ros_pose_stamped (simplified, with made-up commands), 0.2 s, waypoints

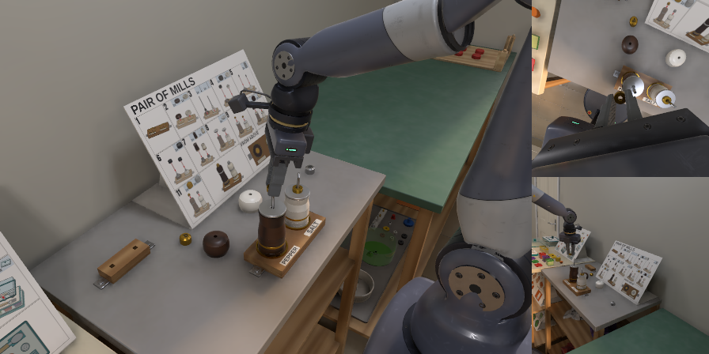R 415 -24 203, 13 11 -99, 64 -76 0, 20. Base. Camera 95 489 648, 45 -68 -58, -83 -55 1
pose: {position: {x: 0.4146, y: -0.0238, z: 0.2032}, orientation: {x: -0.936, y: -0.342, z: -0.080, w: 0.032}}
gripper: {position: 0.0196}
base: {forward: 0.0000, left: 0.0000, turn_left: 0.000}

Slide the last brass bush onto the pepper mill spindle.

pose: {position: {x: 0.4184, y: -0.0293, z: 0.2030}, orientation: {x: -0.936, y: -0.342, z: -0.081, w: 0.032}}
gripper: {position: 0.0000}
base: {forward: -0.0002, left: 0.0000, turn_left: 0.000}
